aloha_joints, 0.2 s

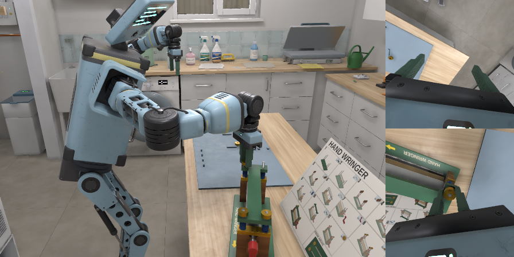R joints 79 83 -58 102 -93 93 -165, 409 -509 177, 1 0 -100, -6 100 0, 25. L joints 122 63 -79 117 -72 108 -122, 388 304 335, 0 0 -100, 0 100 0, 110. Torso joints 470. Base. Camera -57 -1338 689, 29 88 -38, 95 -32 -1
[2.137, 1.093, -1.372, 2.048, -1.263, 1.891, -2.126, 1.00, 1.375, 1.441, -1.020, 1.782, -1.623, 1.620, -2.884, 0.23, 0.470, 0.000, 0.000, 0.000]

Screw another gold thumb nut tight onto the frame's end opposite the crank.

[2.138, 1.092, -1.372, 2.048, -1.263, 1.891, -2.125, 1.00, 1.438, 1.445, -1.090, 1.783, -1.617, 1.610, -2.559, 0.17, 0.470, 0.000, 0.000, 0.000]
